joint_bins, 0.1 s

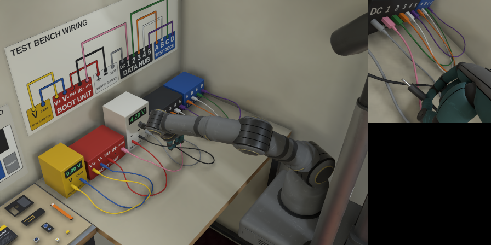R joints -64 49 -58 86 4 71 106, 498 91 57, 7 -1 -100, -3 -100 1, 0, tips 15 34 90, 16 45 91, 6 37 53. Torso joints 502. Base. Camera -175 944 995, 47 -64 -61, -80 -61 2

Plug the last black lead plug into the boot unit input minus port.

128 130 129 126 128 129 129 0 128 128 128 128 128 128 128 128 128 128 131 135 128
